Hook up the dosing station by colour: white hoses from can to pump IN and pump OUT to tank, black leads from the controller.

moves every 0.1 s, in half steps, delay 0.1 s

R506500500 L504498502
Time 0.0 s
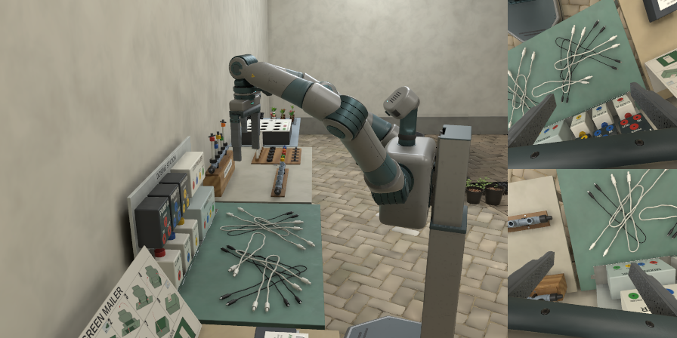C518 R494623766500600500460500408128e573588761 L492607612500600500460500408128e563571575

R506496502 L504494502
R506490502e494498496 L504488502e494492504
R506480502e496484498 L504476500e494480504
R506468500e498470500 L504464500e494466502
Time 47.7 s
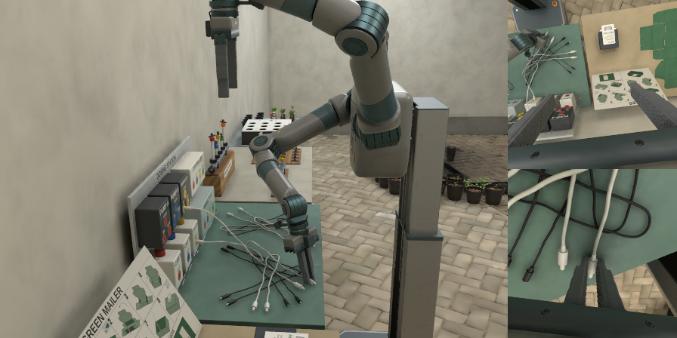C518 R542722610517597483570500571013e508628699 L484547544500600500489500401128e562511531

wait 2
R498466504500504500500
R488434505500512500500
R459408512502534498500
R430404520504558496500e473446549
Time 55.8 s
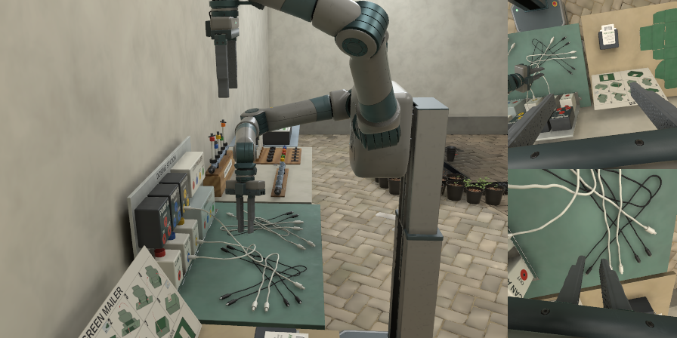C518 R491678618499597474592490462025e500606720 L484547544500600500489500401128e562512530

R609558462501412506500
R607572464499414506500
R603580465499416506500e516542440
R603584465497418506500
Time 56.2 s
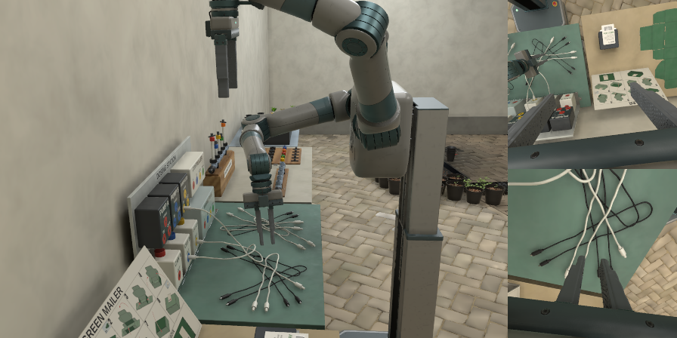C518 R509687611508597477599494512025e501611711 L484547544500600500489500401128e562512531

R601584467497418506500
R593584470497424506500
R576578476496440504500
R553564484496458502500
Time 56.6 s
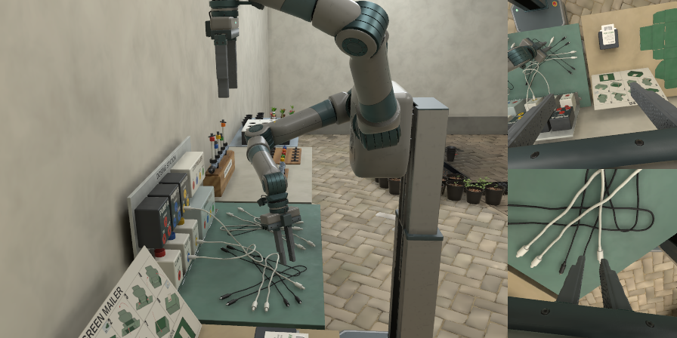C518 R525702605515597481583498556025e504619701 L484547544500600500489500401128e562512531

R529540491
R512518499498490500500
R506504501
hold
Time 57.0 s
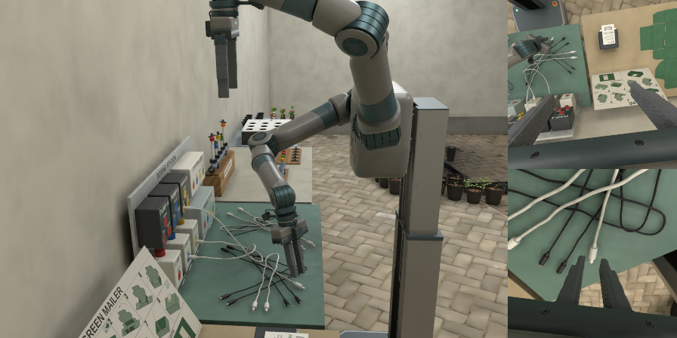C518 R532710603517597483571500570025e507624696 L484547544500600500489500401128e562511531

hold
R502520502500502502500
R502540502500504502500
R502554502
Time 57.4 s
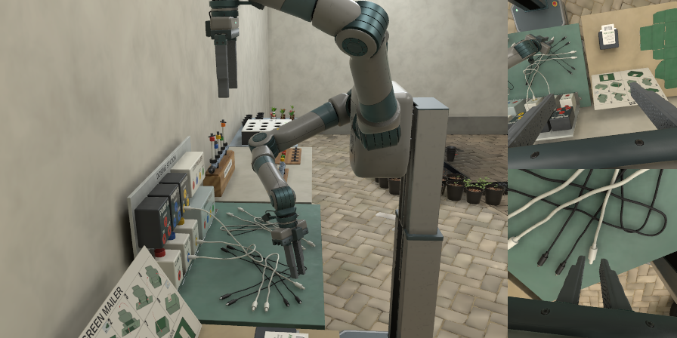C518 R532712603517597483571500570025e507625696 L484547544500600500489500401128e562511531

R500550502498504500500
R502538502
R500526502
R502514502e503504494
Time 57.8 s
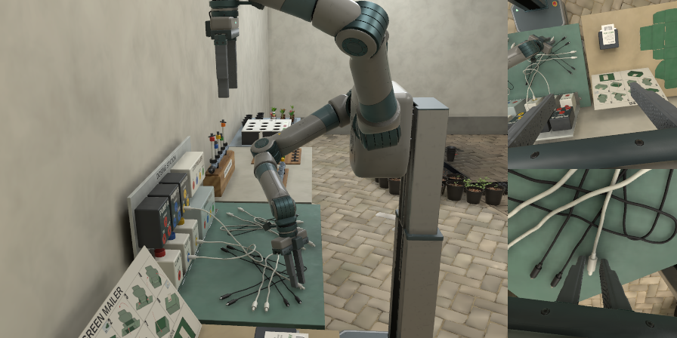C518 R532720603517597482573500569025e510630696 L484547544500600500489500401128e562512531

hold
hold
R502500502500500500474
hold
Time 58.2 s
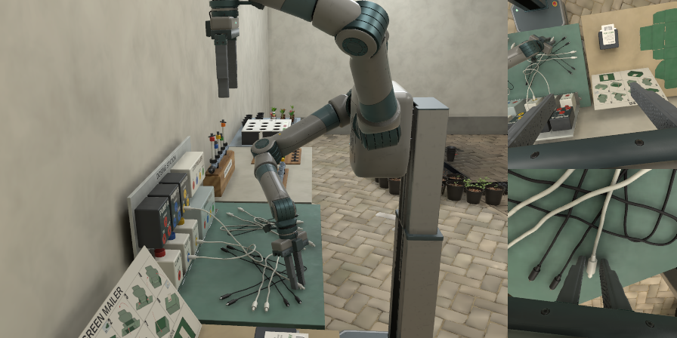C518 R532722603517597482573500569021e510630696 L484547544500600500489500401128e562511531

hold
hold
hold
hold
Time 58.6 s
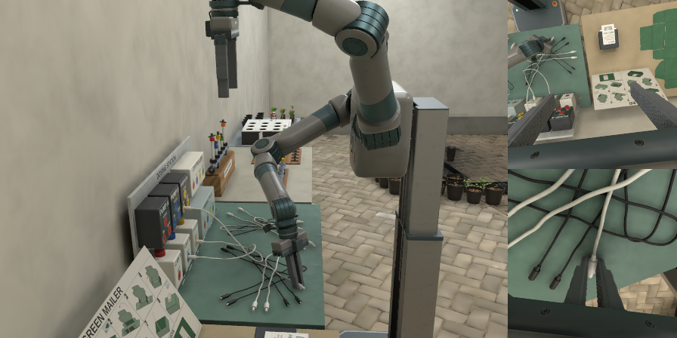C518 R532722603517597482573500569013e510630696 L484547544500600500489500401128e562511531

R498470502502504500500
R490440505502510500500
R465416512504530498500
R440410521505552493500
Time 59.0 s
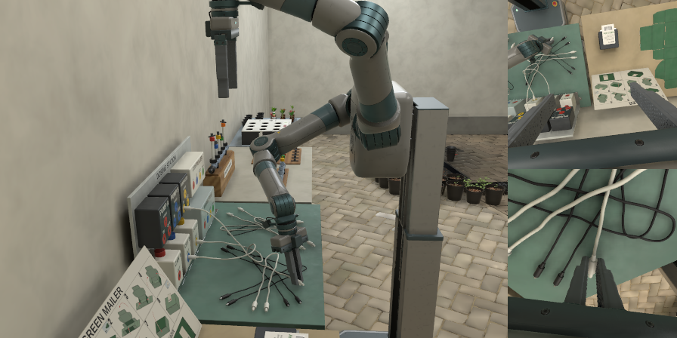C518 R531716603516597482575500566013e509628696 L484547544500600500489500401128e562511531

R416420527507570489500
R405432530505578487500e479468551
R401444531504584485500e483474552
R399446531502584486500e485476552
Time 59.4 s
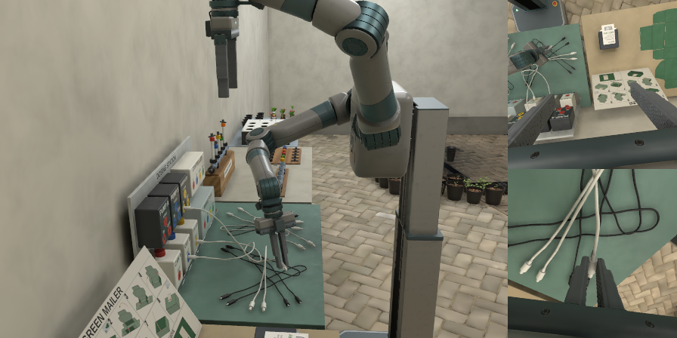C518 R517703607515597479594493532013e505622704 L484547544500600500489500401128e562511531

R399448529500586486500
R397448529500584486500
R397448529499586486500
R399448531497584486500
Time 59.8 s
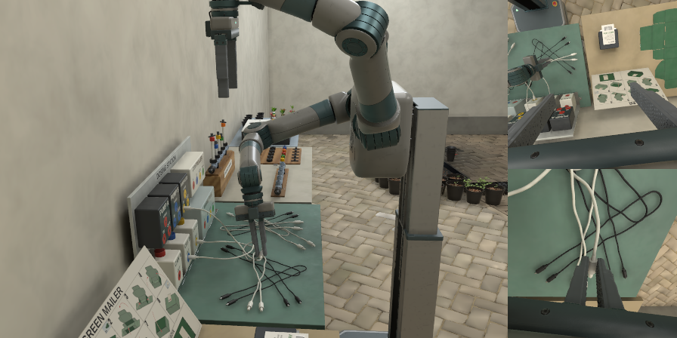C518 R499695612511596474597484483013e503618713 L484547544500600500489500401128e562512531

R397448531495586488500e495482545
R397448529493584489500e494478541
R395446529491586489500
R395448529489586491500
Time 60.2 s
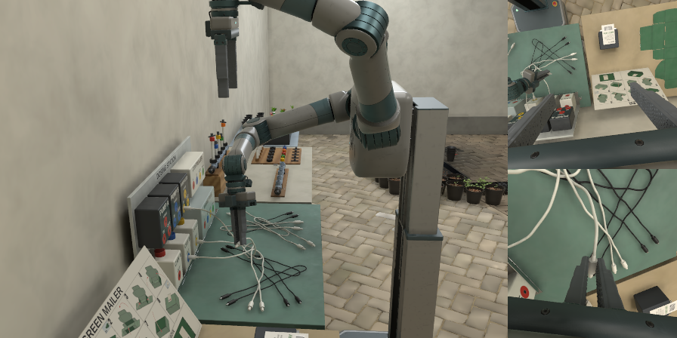C518 R482687617504594467576476440013e502615720 L484547544500600500489500401128e562511530

R393446530487586491500
R393448532487584493500
R391446534485584496500
R393448532486584498500e495478513
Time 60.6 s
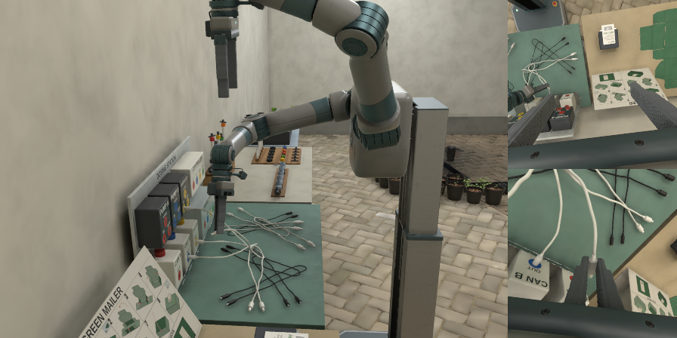C518 R463678622491592462537468413013e501612726 L484547544500600500489500401128e562512530

R393454532488580499500
R395464529488570499500
R410484524492548501500
R427502518494528501500
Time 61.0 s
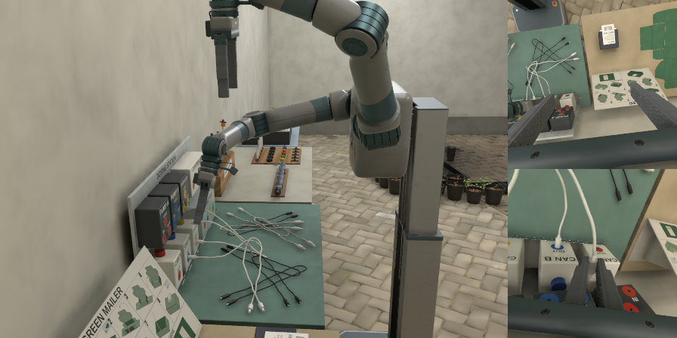C518 R445671627475589463497461408013e501609728 L484547544500600500489500401128e562512530

R457510511
R481506506
hold
R502498502500500502500
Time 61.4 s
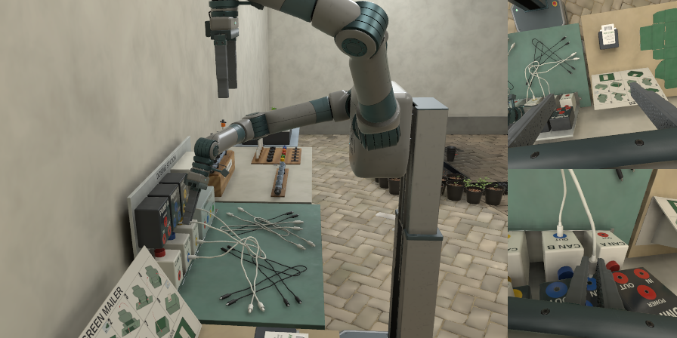C518 R437673628472589464489459409013e501610726 L484547544500600500489500401128e562512530

hold
R502498502
hold
hold
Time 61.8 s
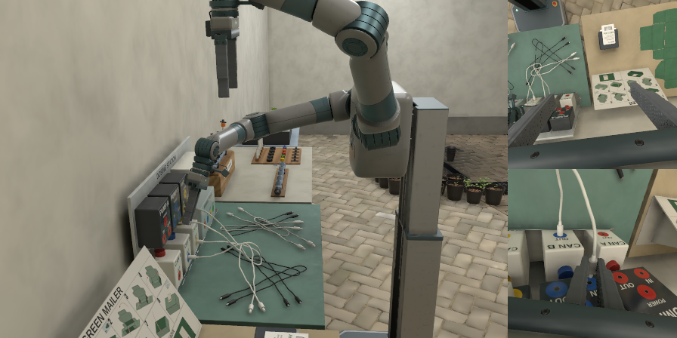C518 R437673628471589464489459409013e501610726 L484547544500600500489500401128e562512530

hold
hold
R494494505
R487492505
R483492506
